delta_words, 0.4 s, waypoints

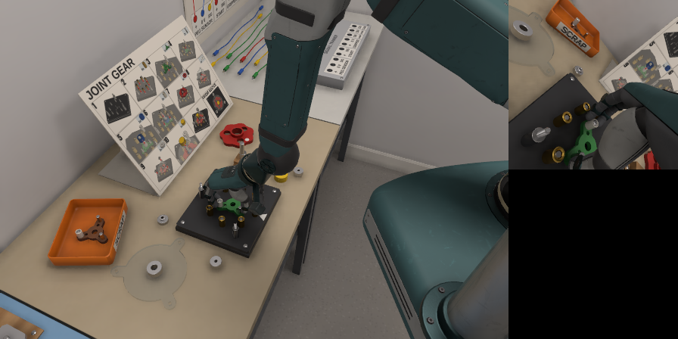R -53 680 551, 6 99 11, -92 1 39, 54, tips 14 11 124, 24 79 126, 6 82 125. Base. Camera 733, 0 72 70, 100 -1 0

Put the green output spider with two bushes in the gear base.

R down 4 close 14t500507500i499498499m500496499 B500500500
